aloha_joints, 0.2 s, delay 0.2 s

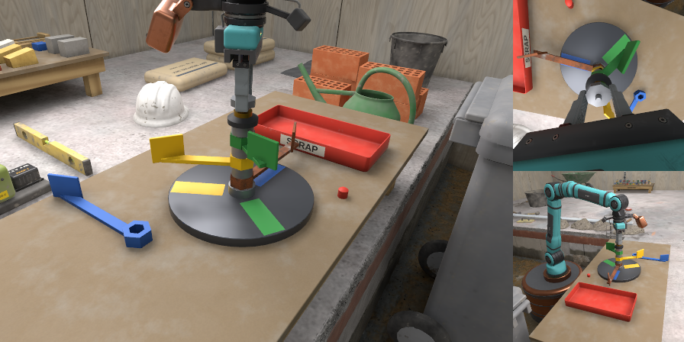R joints 12 10 88 0 82 -47, 748 -152 403, 0 0 -100, -57 82 0, 40. Base. Camera 346 300 618, 55 -67 -50, -76 -65 3
[0.217, 0.181, 1.529, -0.003, 1.426, -0.818, 0.37, 0.000, 0.000, 0.000]

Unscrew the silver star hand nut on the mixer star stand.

[0.217, 0.183, 1.527, 0.000, 1.426, -1.813, 0.28, 0.000, 0.000, 0.000]
